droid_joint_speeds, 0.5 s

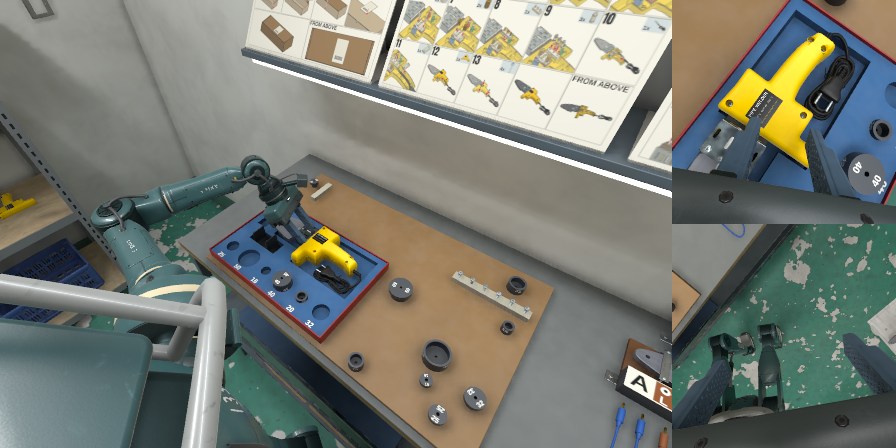R joints -16 135 41 96 -44 100 -148, 382 -292 1159, 0 0 -100, 0 -100 0, 110. L joints 95 119 -91 111 -69 72 -46, 298 512 915, 42 -29 -86, -57 -82 0, 44. Torso joints 310. Base. Camera 219 -112 1561, 18 68 -71, 96 -29 -4

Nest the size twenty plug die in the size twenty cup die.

[0.00, 0.00, 0.00, -0.01, 0.00, 0.00, 0.00, 0.00, -0.04, -0.23, -0.03, -0.63, -0.15, -0.28, 0.43, 0.60, -0.002, 0.000, 0.000, 0.000]
